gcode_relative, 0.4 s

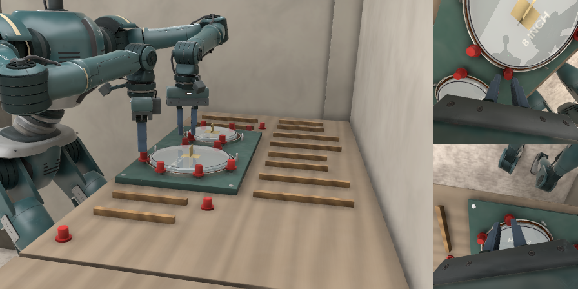R 361 -78 68, 0 1 -100, -60 80 1, 23. L 380 102 68, 0 0 -100, -79 -62 0, 24. Base. Camera 988 -949 372, -42 86 -27, 89 45 3

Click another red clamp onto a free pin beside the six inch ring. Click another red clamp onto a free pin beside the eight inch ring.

T1 G91 G1 X20.8 Y-81.2 Z10.7 A0.1 B-0.1 C-4.9 S23.1
T2 G91 G1 X11.5 Y74.2 Z11.9 A-0.1 B-0.1 C4.8 S23.8
